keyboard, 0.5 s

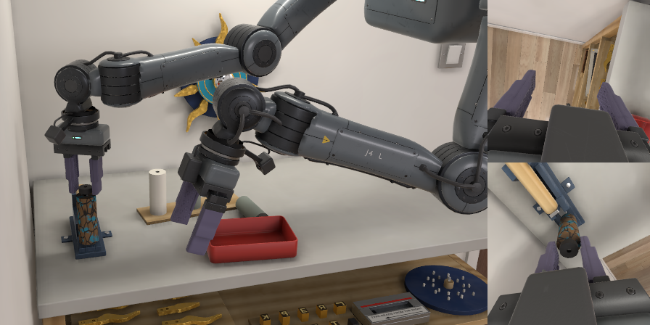R -294 466 1081, 0 100 0, 100 0 -10, 35. L -70 424 826, -34 93 -11, -32 0 95, 94. Base. Camera 609, 1 35 94, 100 -3 0

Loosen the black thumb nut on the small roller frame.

R> a1 x25
